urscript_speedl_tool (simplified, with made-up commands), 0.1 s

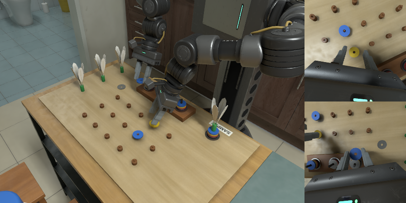R -46 550 806, -26 90 -34, -79 0 61, 36. L 6 584 620, -42 91 -5, -13 0 99, 50. Base. Camera 648, 0 64 77, 100 0 0

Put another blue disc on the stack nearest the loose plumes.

right: speedl(in_tool([-0.084, -0.032, -0.023, 0.00, 0.00, 0.00]), a=5)
right: rq_move(180)
left: speedl(in_tool([0.000, 0.000, 0.000, 0.00, 0.00, 0.00]), a=5)
left: rq_move(140)
set_base([0.000, 0.000, 0.00])
